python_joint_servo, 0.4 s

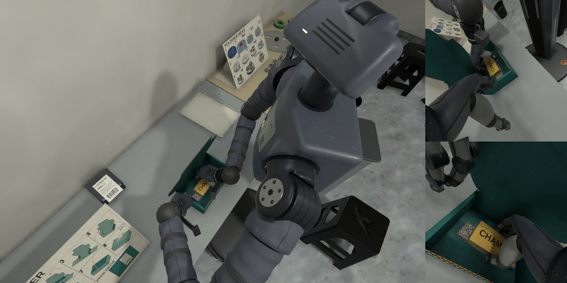R joints 15 12 -88 95 -20 -94 106, 285 10 46, 0 1 -100, 94 -34 0, 50, tips 15 13 124, 21 78 125, 4 78 125, -12 78 122, -28 90 109. L joints 34 58 -75 113 70 -52 -62, 337 190 134, 16 14 -98, 29 94 19, 87, tips 15 5 124, 21 -98 125, 4 -98 125, -13 -98 121, -27 -96 106. Torso joints 910. Base. Camera 219 408 1077, 7 -52 -85, -97 -23 6
right.servo_j([0.257, 0.212, -1.529, 1.656, -0.350, -1.636, 1.856])
right.gripper.move(0.050)
right.move_thumb(0.015, 0.013, 0.124)
right.move_index(0.021, 0.078, 0.125)
right.move_middle(0.004, 0.078, 0.125)
right.move_ring(-0.012, 0.078, 0.122)
right.move_little(-0.028, 0.090, 0.109)
left.servo_j([0.598, 1.007, -1.305, 1.973, 1.230, -0.907, -1.085])
left.gripper.move(0.087)
left.move_thumb(0.015, 0.005, 0.124)
left.move_index(0.021, -0.098, 0.125)
left.move_middle(0.004, -0.098, 0.125)
left.move_ring(-0.013, -0.098, 0.121)
left.move_little(-0.027, -0.096, 0.106)
torso.move(0.910)
base.move(0.000, 0.000, 0.000)

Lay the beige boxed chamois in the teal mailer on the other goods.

right.servo_j([0.259, 0.216, -1.525, 1.685, -0.349, -1.658, 1.843])
right.gripper.move(0.058)
right.move_thumb(0.015, 0.008, 0.124)
right.move_index(0.021, 0.083, 0.125)
right.move_middle(0.004, 0.084, 0.125)
right.move_ring(-0.012, 0.083, 0.122)
right.move_little(-0.028, 0.095, 0.107)
left.servo_j([0.469, 1.173, -1.250, 2.075, 1.309, -0.645, -1.007])
left.gripper.move(0.096)
left.move_thumb(0.015, 0.012, 0.123)
left.move_index(0.021, -0.106, 0.124)
left.move_middle(0.004, -0.106, 0.126)
left.move_ring(-0.013, -0.106, 0.121)
left.move_little(-0.028, -0.104, 0.102)
